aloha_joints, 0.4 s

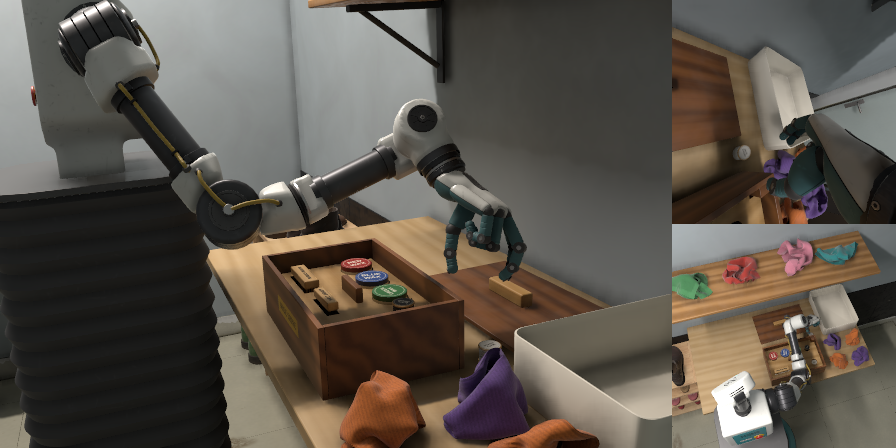R joints 25 26 85 -12 -91 33, 479 -511 147, -23 -21 -95, 67 -74 0, 61, tips 14 9 124, 24 85 126, 6 85 125, -10 41 66, -21 39 60. Torso joints 378. Base. Camera 7 -1289 476, 31 91 -27, 94 -33 -6
[0.431, 0.455, 1.490, -0.209, -1.590, 0.574, 0.64, 0.014, 0.009, 0.124, 0.024, 0.085, 0.126, 0.006, 0.085, 0.125, -0.010, 0.041, 0.066, -0.021, 0.039, 0.060, 0.378, 0.000, 0.000, 0.000]

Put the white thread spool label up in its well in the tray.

[0.469, 0.430, 1.422, -0.261, -1.563, 0.516, 0.52, 0.015, 0.015, 0.124, 0.024, 0.080, 0.126, 0.006, 0.080, 0.125, -0.010, 0.041, 0.066, -0.021, 0.040, 0.060, 0.378, 0.000, 0.000, 0.000]
